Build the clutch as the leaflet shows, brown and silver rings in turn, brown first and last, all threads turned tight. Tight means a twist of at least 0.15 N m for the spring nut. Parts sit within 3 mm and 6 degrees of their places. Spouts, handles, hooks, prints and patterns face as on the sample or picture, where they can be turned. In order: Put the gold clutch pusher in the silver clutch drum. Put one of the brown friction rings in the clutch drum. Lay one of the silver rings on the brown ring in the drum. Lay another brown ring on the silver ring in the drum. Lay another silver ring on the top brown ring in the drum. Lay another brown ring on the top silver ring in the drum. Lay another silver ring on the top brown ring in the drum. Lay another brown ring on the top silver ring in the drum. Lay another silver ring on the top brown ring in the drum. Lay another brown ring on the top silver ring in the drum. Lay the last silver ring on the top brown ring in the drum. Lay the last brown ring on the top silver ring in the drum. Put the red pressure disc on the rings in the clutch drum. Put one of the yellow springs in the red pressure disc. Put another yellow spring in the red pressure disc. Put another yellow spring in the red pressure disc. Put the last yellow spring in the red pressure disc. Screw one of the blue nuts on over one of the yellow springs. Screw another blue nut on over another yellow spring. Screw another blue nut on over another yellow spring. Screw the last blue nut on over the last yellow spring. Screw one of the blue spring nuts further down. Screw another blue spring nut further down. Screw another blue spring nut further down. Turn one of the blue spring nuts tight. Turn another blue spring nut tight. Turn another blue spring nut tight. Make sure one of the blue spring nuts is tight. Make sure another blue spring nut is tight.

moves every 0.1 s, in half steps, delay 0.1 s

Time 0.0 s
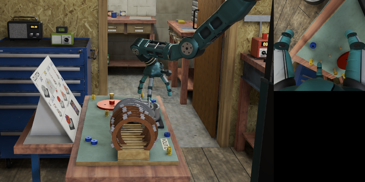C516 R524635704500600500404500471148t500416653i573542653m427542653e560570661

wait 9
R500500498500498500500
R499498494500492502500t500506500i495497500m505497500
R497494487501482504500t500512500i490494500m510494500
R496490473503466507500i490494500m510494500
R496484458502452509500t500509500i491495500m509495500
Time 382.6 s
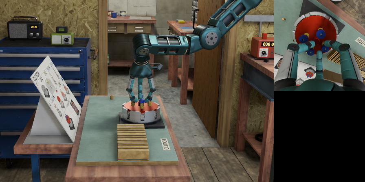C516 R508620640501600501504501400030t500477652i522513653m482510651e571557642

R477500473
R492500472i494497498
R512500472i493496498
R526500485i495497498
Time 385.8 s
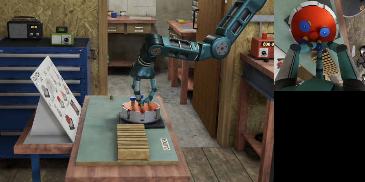C516 R510620635500600499550499413016t500482651i514508651m487508651e582566644

R502498502502602500500t500517491i480489487m522487485
R502498502500584498500t500514493i483491490m518489489
R502498502500550498500t500505498i494497497m507496497
R502498502500514500500t500499500i501500500m499500500
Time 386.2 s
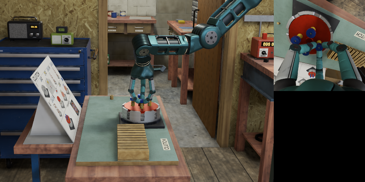C516 R509620636500600500486500401017t500482651i514508651m486508652e570555640

R502498502500472500500t500498500
R502500500498438500500t500498500i501501500m499500500
R500500500498410500500m500500499
R500500500500392502500
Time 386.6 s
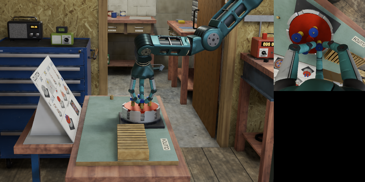C516 R510620636501600499512499401022t500480651i516509652m484509652e572558641

R500500500500384502500
R502500500500386502500t500500501i499500501m502499500
R500500500500398502500t500503501i497499501m499501501
R500500500502416502500i501501501
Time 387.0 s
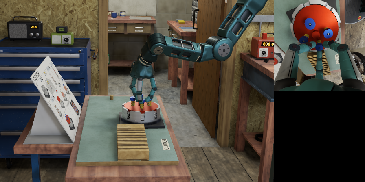C516 R510620636500600499579499439022t500480652i517510652m484509652e584568646

R500500500500450500500t500504500
R500500500500488500500t500504498i493496497m506496497
R500500500500530500500t500513493i481489490m518490490
R500500498500564500500t500514493i480488489m519489489
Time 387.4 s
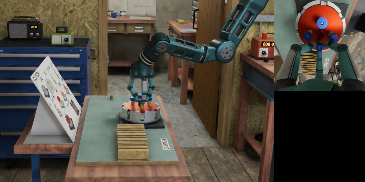C516 R509620636500600500593500462020t500482652i516509652m484509652e588571649

R500500500500592500500t500515492i480488488m520488488
R500500500500608500500t500517491i478487486m522487486
R500498500500616500500t500520489i475486483m524486484
R500498500500616498500t500522487i473484480m527484481
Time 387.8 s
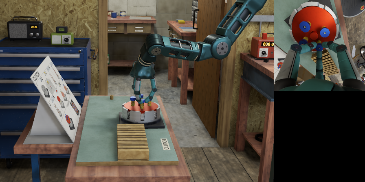C516 R510620636500600499550499413017t500483652i514508652m486508651e582566644

R500498500502604498500t500523486i472483479m528483479
R500498500502586498500
R502498500500552500500
hold
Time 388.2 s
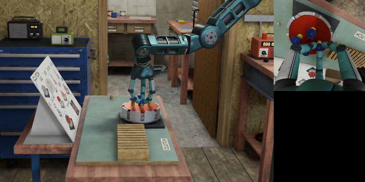C516 R510620636500600500486500401016t500483651i514508652m486508651e570555640

hold
hold
R502498502t500512494i485491491m515491491
R502498502500498500500t500499500i499500500m501500500
R502498502500476500500i501500500m499500500
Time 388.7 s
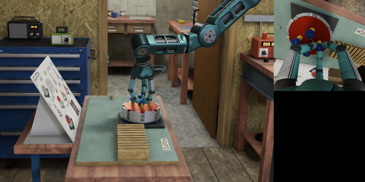C516 R510620636500600499483499401017t500483651i514508652m485508651e569554640

R500498500500450500500t500498500i501501500m499501500
R500500500500422500500t500498499i501501499m499501499
R500500500500402500500
R500500500500392502500t500499500
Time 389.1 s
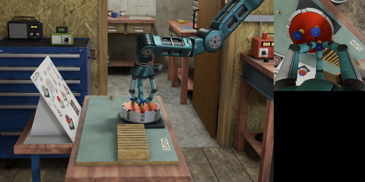C516 R510620636501600499524499403022t500480651i517510652m483510652e574559641

R500500500500392502500t500500502i501501501m501500501
R502500502500408502500t500502501i502501501m502499501
R500500502500428502500t500503501
R500500502500460500500t500505500m504498500
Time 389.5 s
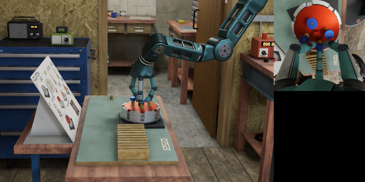C516 R510619636500600499581500442023t500481652i518510652m483510652e585569646

R500500500500490500500t500505500m499500500
R502502500500526500500t500503498i496497498m505497498
R502502500500554500500t500509495i487493494m513493493
R502500500500580498500t500511494i485491492m516491491
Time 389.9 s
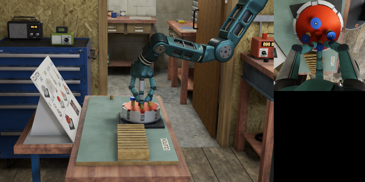C516 R509620636500600499581500441020t500483653i517510652m484509652e586570647

R502500500500598498500t500512494i486492493m517491491
R502500500500608498500t500515493i483490491m519489489
R502498500502608500500t500517491i481489489m521488487
R502498500502594500500t500520489i479488486m524486484
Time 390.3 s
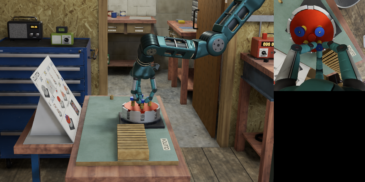C516 R510620636500600499525499403017t500483652i515509651m485509652e578563642

R502498500500572498500t500522488i476486484m527484481
R502498500500542498500t500519490i479488487m524486484
Rt500521488i476487484m527484481
Rt500523486i474485481m530482477
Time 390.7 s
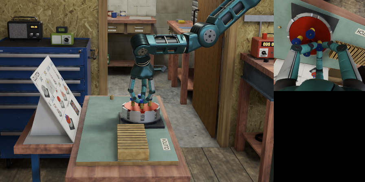C516 R510620636500600500482500402016t500484652i514508651m485509652e569554640

hold
Rt500518490i480488487m523486484
Rt500506497i493496496m508495496
Rt500499500i501500500m499500500
Rt500499500
Rt500498500i502501500m499501500
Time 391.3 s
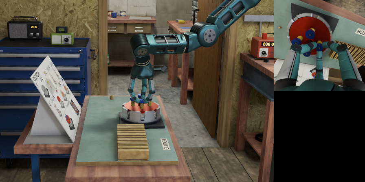C516 R510620636500600500482500402019t500483652i515509651m484509652e568554640

Rt500498500i502501500m499501500
Rt500497500i503502500m498501500
Ri502501500m498501499
Ri501500500
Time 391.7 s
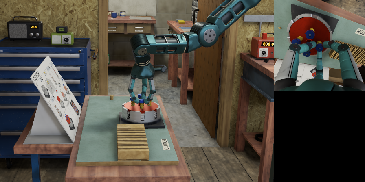C516 R510620636500600500482500402025t500480652i518510651m481511653e568554640

Rt500499500
Rt500498500i501501501m499501500
R498498500i502501501
R498496500
R500488500m499500501
R500478502500496500500
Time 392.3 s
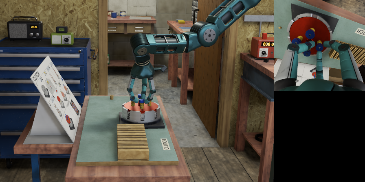C516 R510619636500600500482500402029t500477652i519511652m480512652e568553640

R493468505498486502500
R486462509498472502500m501500500
R482464517498454502500
R483472525498438500500
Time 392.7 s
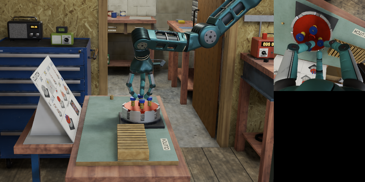C516 R508613637500600499492499400030t500477652i520511652m479512653e569555641

R489482532498426500500
R498490538500420500500
R505498542500416502500
R509502543502416502500
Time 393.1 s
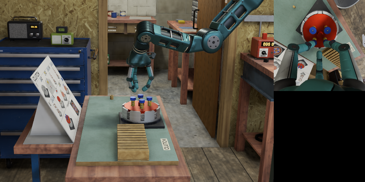C516 R506609643501600498540497409030t500477652i520511652m480512653e575562646

R512510539502422502500
R511518533502434502500
R507522524502454502500
R505520513502474500500
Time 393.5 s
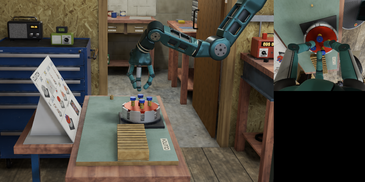C516 R508611651500600499582499443030t500477652i520511652m480512653e585570653

R503514505502488500500
hold
hold
hold
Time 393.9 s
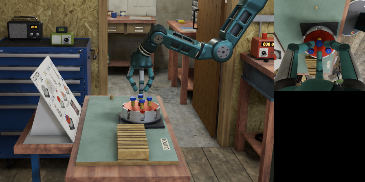C516 R508613653500600500589500454030t500477652i520511652m480512653e587571655

R500506500
R500514500
R500522500
R500524500
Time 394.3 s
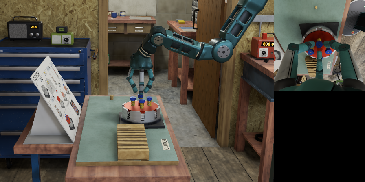C516 R508615653500600500589500454030t500477652i520511652m480512653e588572655

R500520500
R502514498
R511506496
R522502492
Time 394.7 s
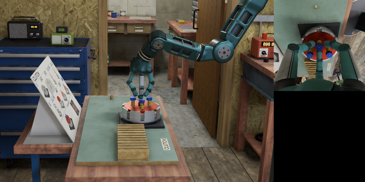C516 R509619652500600500588500453030t500477652i520511652m480512653e588572655

R525500499
R520502510t500502500
R504502521t500506499
R486502526
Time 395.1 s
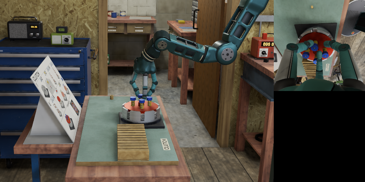C516 R512619654500600500588500453032t500473653i520511652m480512653e592574655

R474500517t500504499
R472500506t500501500
R470498506t500499500
R472500506m506497498
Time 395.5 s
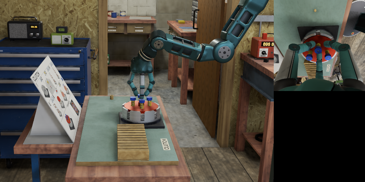C516 R508619655500600500589500454032t500478653i520511652m475514654e589572656

R477500493m507496498
R485500476m508495498
R498498469m506497498
R510500471m501500500
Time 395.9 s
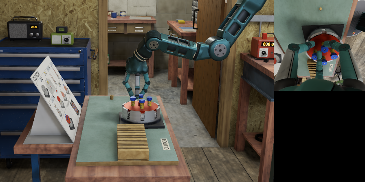C516 R504619654500600500588500453030t500477653i521512652m482511652e585570655

R512500472m498501500
R510500471i495497499
R518500481i493496499
R529500498i492495498
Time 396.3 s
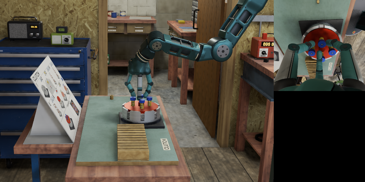C516 R507619649500600500589500453033t500477653i524514654m481511652e586571653

R527500516
R519500525i499500500
R519502526i502501500
R520504523t500506498
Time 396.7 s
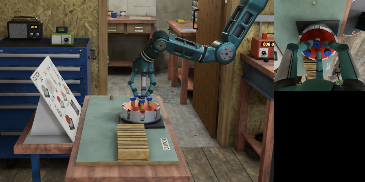C516 R511619651499600500589501454031t500472654i518510652m480511652e591573654

R507502524t500507498
R486500526t500508497
R474500517
R472500506t500499500
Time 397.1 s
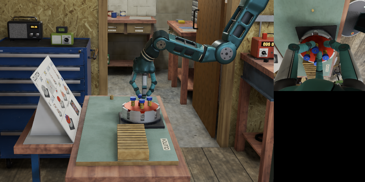C516 R511619656500600500589500454030t500479652i520512652m478513653e591574656

R468500506m504498499
R468500506
R475500493t500499501m507496498
R486500477m508495498
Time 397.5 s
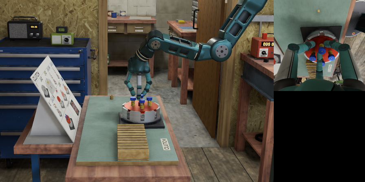C516 R505620656500600500589500454032t500477652i520512652m476514654e587571656

R500498469
R510500471m501500500
R512502470m498501501
R510500470i495497499
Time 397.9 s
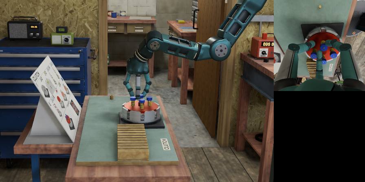C516 R505620652500600500589500453032t500477653i525514654m482510652e585570654

R521500480i493496498
R529500498i492495498m499501500
R527500516
R515500524i499500500
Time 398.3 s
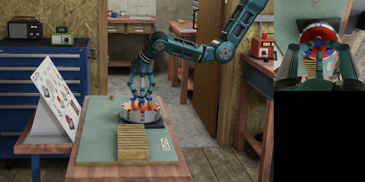C516 R510619649499600500589501454029t500475653i519511652m480511653e589572653

R501502525i502501500
R489502522t500504498
R488500510t500504498
R491500502
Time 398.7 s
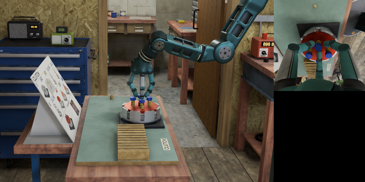C516 R509620653500600500589500453030t500477652i520511652m480512653e589572655

Rt500500501
R498500500t500499501
R502500498
R513500497
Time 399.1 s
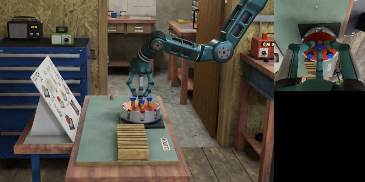C516 R508620653500600500588500453030t500477653i520512652m480512653e588572655

R524498493
R525498499
R521502508t500502499
R504502521t500506498
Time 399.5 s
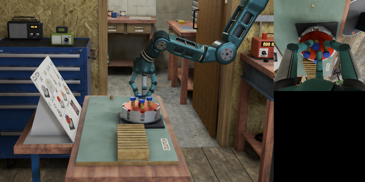C516 R512619652499600500588501453033t500472654i520512652m480512653e591574655

R486502526t500507498
R476500517t500505498
R472500506t500501500
R468498506t500499500
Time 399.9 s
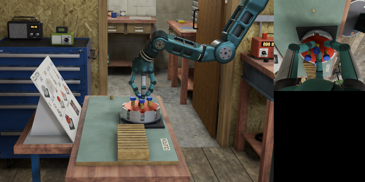C516 R510620656500600500589499454032t500479652i520512652m476514654e590573656

R468500506m506497498
R475500493m508496497
R487500475t500499500m508495497
R500498469m504498498
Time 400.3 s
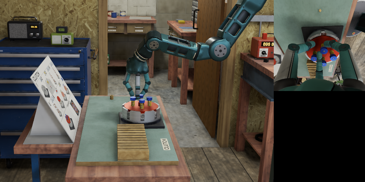C516 R504620655500600500588500453030t500477652i520512652m480512652e585570656

R510498471m499500500
R510500471m497501501
R510502470i495497499
R520502482i493496498
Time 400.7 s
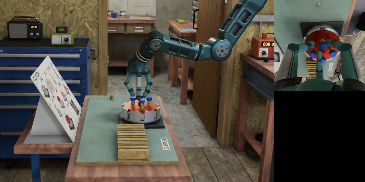C516 R506620650500600500589500453034t500477652i526515654m481511651e586570653

R529500498i491495498
R526500514
R516500522i499499500
R499502524i502501501
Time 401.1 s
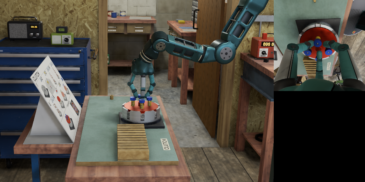C516 R510619649499600500589501454030t500474653i518510652m481511652e590573654

R488502520t500504499
R486500509t500505499i502501500
Rt500501500
R498500500
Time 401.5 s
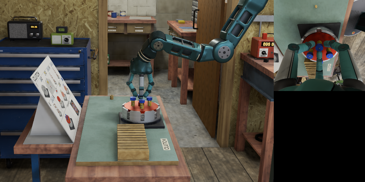C516 R508620653500600500589500453029t500478652i520512653m481511652e588572655

hold
R500500500500492500500t500502500i498499500m501499501
R500500502500456500500t500505500i496498500m503498501
R500498502500426500500
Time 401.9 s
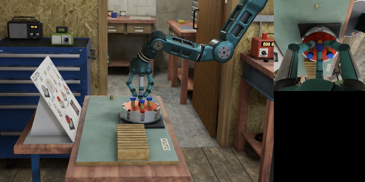C516 R508620652500600500591500458028t500478652i520511652m481511652e588572655

R500498502500442500500t500505500i496498500m505497500
R500500502500484500500t500505500i496498500m505497500
R500502500500540500500t500505500i501500500m501499499
R500502500500582500500t500508496i489494494m513493493
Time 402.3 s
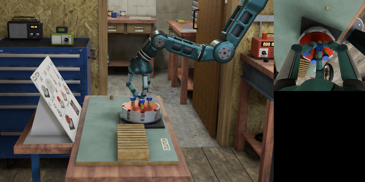C516 R508619653500600500599500485020t500483653i516509653m483510654e590573657

R500502500500606500500t500517490i478487485m524486484
R500500500500614500500t500524484i469482477m531482476
R500498500500618500500t500518490i476486485m524486484
R500498500502618500500t500515491i479488487m521488486
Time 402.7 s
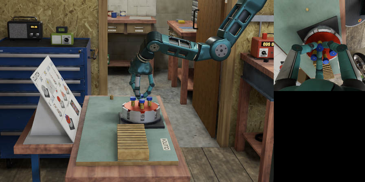C516 R508620653500600499562499422016t500485651i515509651m485508652e585570653

R500496500502614498500t500516491i478487486m523487486
R500496500500602500500t500514493i481489489m519489489
R500496502500566500500t500505498i493496497m507496497
R500496502500518500500t500499500i501500500m499500500
